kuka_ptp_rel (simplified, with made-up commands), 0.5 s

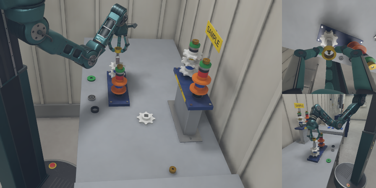R joints -73 42 90 22 -97 155, 197 520 213, 0 0 -100, 31 -95 0, 38, tips 0 -27 152, 23 14 152, -24 14 152. Torso joints 691. Base. Camera 728 -744 995, -22 75 -62, 93 35 9

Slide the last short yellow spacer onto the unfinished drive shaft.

PTP_REL {A1 0.02, A2 -5.29, A3 -3.90, A4 -0.05, A5 8.99, A6 -3.55}
GRIP(22.3)
SET_index({index_x 0.1, index_y -0.9, index_z 0.1})
SET_middle({middle_x -0.9, middle_y 0.0, middle_z 0.7})
